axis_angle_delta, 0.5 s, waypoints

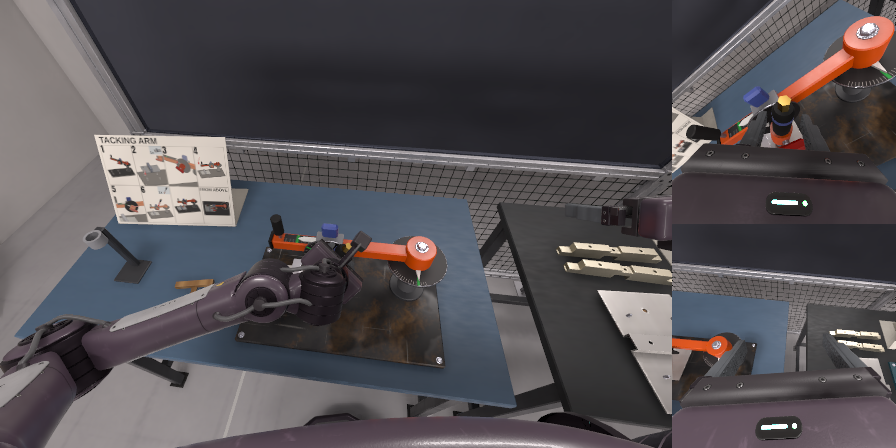R 382 -463 453, 74 -13 -67, -7 -99 11, 110. L 457 -47 258, 72 -22 -66, -61 -65 -45, 48. Base. Head -5 50. Camera 131 -10 768, 63 -6 -77, -9 -100 0

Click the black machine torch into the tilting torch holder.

right position: -0.1 0.0 0.0; rotation: -0.61 -0.78 -0.09 0.1
left position: -9.5 -2.4 0.5; rotation: 0.93 0.31 0.20 0.2; gripper: 7.0
base: 0.0 0.0 0.0
